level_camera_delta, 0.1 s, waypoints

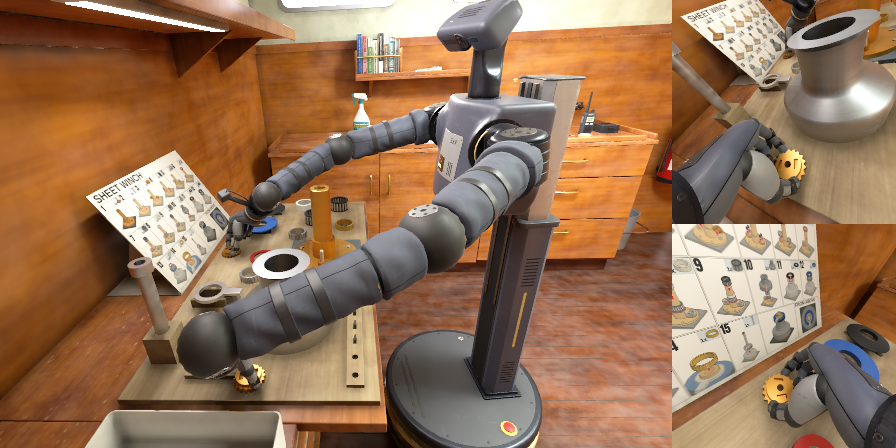R -326 480 877, -37 90 -20, -48 0 88, 25, tips 16 18 124, 16 73 125, 6 44 71, -10 41 63, -21 39 56. L -174 478 429, 20 96 17, 63 1 -78, 25, tips 15 -18 124, 15 -71 125, 7 -44 66, -10 -42 59, -21 -41 53. Base. Camera 510, -2 43 90, 100 4 0

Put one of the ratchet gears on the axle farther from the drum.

R500501500500499500485t500508499i501492499m500500498r500500498l500500500 L500500500499500501485t501493499i501507499m500500500r500500500l500500498 B500500500
